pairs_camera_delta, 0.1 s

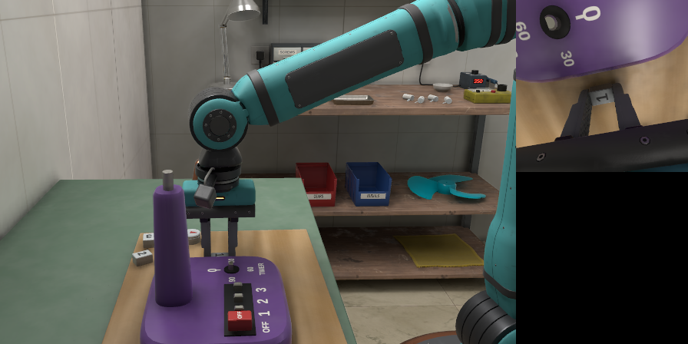R -62 133 853, -1 95 32, -100 2 -8, 28. Camera 425, 0 -95 -32

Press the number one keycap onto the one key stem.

position x=-1 y=-3 z=-1 rotation rx=+0.0 ry=-2.1 rz=-0.8 grip=-28
